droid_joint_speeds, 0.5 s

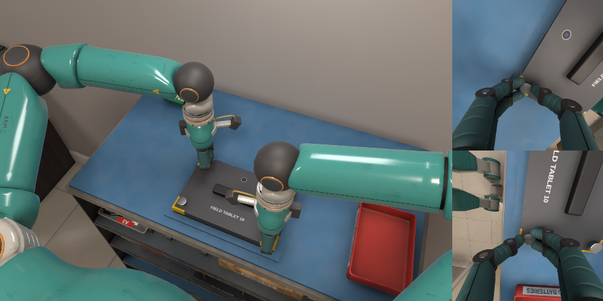R joints 142 65 -96 134 109 -73 82, 354 -102 51, 0 -1 -100, 98 19 0, 8, tips 0 -13 145, 12 12 146, -12 13 146. L joints 126 60 -82 110 -77 86 -76, 471 95 52, 1 0 -100, -88 -47 -1, 8, tips 0 13 145, 12 -13 147, -12 -12 146. Torso joints 356. Base. Camera 64 -163 700, 55 27 -79, 41 -91 -4

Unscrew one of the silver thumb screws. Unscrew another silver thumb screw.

[-0.19, 0.03, 0.22, 0.00, -0.05, -0.13, -2.16, 1.00, 0.000, 0.000, 0.000, 0.000, 0.000, 0.000, 0.000, 0.000, 0.000, 0.14, -0.02, -0.17, -0.03, 0.07, -0.09, 2.16, 1.00, 0.000, 0.000, 0.000, 0.000, 0.000, 0.000, 0.000, 0.000, 0.000, -0.001, 0.000, 0.000, 0.000]
